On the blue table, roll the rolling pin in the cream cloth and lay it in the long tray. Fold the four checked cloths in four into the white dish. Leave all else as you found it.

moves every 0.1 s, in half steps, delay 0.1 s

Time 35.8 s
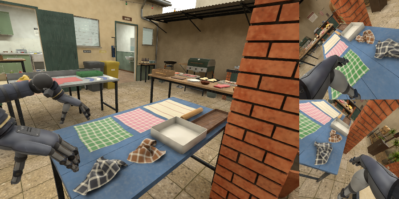C518 R441569323500600500586500550096t515488623i521606624m504606625r487607622l472604602e383520239 L412584419500600500414500449096t515512623i521394624m504394625r487393622l472396602e340556466

hold
R500496500 L500496500
R500486500e500488500 L500486500e500488500
R500474500e500472500 L500474500e500474500
R500462500e500462500 L498462499e500462500
R498454499e500458500 L498454499e500456500
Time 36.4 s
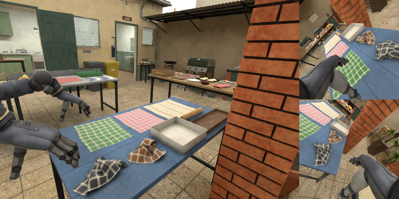C518 R441562323500600500586500550096t515488623i521606624m504606625r487607622l472604602e383515239 L412577419500600500414500449096t515512623i521394624m504394625r487393622l472396602e340551466

R498448499e497456501 L500448500e501452498
R500454500e499458502 L500454500e500458500
R500460500e500460500 L500460500e500462500
R500460500e500460500 L500462500e500460500
R500460500e500460500 L500460500e500460500
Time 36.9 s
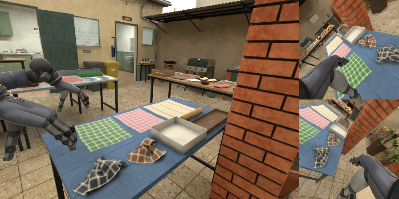C518 R441550323500600500586500550096t515488623i521606624m504606625r487607622l472604602e383503239 L412565419500600500414500449096t515512623i521394624m504394625r487393622l472396602e340539466

R500462500e502460501 L500462500e500462500
R499460502e500460500 L500458500e500460500
R499462502e500462500 L500462500e500462500
R500464500e500462500 L500464500e500462500
R500462500e501462498 L500462500e500462500
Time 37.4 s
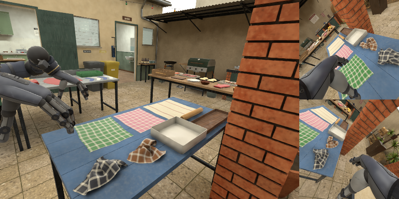C518 R441540323500600500586500550096t515488623i521606624m504606625r487607622l472604602e383492239 L412555419500600500414500449096t515512623i521394624m504394625r487393622l472396602e340528466

R498462499e501462498 L500460500e499462502
R498462499e500460500 L498462499e499460502
R500462500e500460500 L498464499e499460502
R500468500e502462501 L499468502e499464502
R500482500e503474499 L499480502e499476502
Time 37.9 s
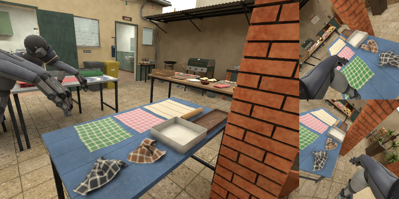C518 R441530323500600500586500550096t515488623i521606624m504606625r487607622l472604602e383481239 L412545419500600500414500449096t515512623i521394624m504394625r487393622l472396602e340517466

R500494500 L500494500
hold
hold
hold
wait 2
B500500504
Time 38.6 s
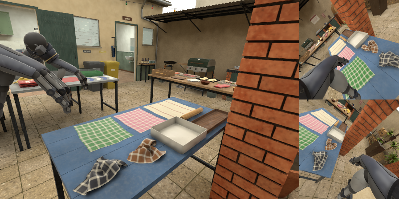C518 R441529323500600500586500550096t515488623i521606624m504606625r487607622l472604602e383480238 L412544419500600500414500449096t515512623i521394624m504394625r487393622l472396602e340516466

B500500510
B500500517
B500500523
R498498504 B500500529
B500500534
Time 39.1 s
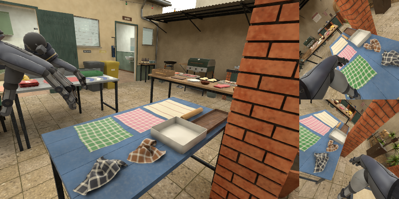C518 R442529331500600500583500555096t515488623i521606624m504606625r487607622l472604602e390480244 L408544425500600500417500445096t515512623i521394624m504394625r487393622l472396602e331516468

L499500502 B500500539
B500500545
L497498501 B500500550
R499500502 B500500555
B500500559
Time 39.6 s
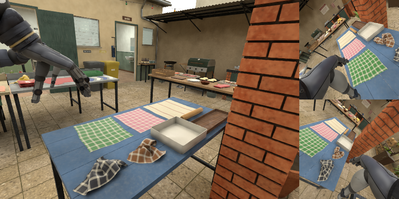C518 R441529357500600500571500570096t515488623i521606624m504606625r487607622l472604602e406480261 L390544442500600500429500430096t515512623i521394624m504394625r487393622l472396602e308516471

L499500502 B500500563
B500500567
R499498502 B500500571
B500500574
L497500501 B500500576
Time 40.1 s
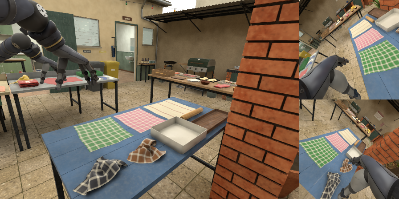C518 R434529388500600500553500585096t515488623i521606624m504606625r487607622l472604602e424480290 L364544459500600500447500415096t515512623i521394624m504394625r487393622l472396602e273516466

B500500578
B500500581
B500500583
B500500583
B500500584
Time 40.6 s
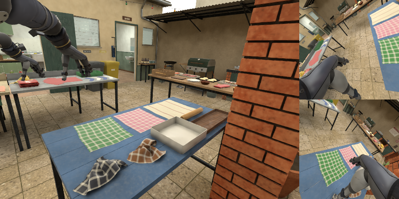C518 R413529425500600500524500597096t515488623i521606624m504606625r487607622l472604602e434480328 L325544471500600500476500403096t515512623i521394624m504394625r487393622l472396602e236516450

B500500584
B500500584
B500500583
B500500581
B500500579
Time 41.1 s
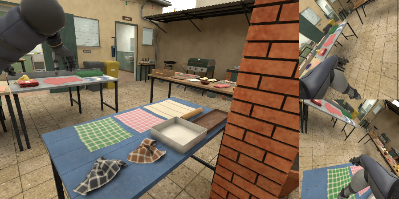C518 R378529456500600500489500599096t515488623i521606624m504606625r487607622l472604602e431480369 L278544469500600500511500401096t515512623i521394624m504394625r487393622l472396602e205516422

B500500578
B500500576
B500500572
B500500568
B500500564
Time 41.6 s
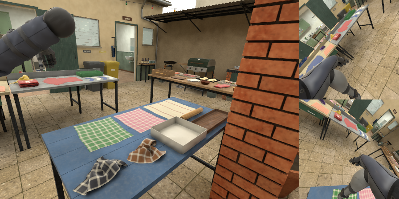C518 R345529470500600500464500593096t515488623i521606624m504606625r487607622l472604602e418480403 L246544457500600500536500407096t515512623i521394624m504394625r487393622l472396602e187516390

B500500561
R503500499 B500500556
B500500551
B500500546
B500500541
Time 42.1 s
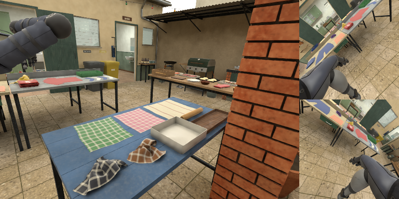C518 R316529476500600500445500583096t515488623i521606624m504606625r487607622l472604602e403480424 L222544441500600500556500417096t515512623i521394624m504394625r487393622l472396602e179516363

L502500501 B500500536
B500500530
L502500501 B500500524
B500500518
R504500500 L504498502 B500500512
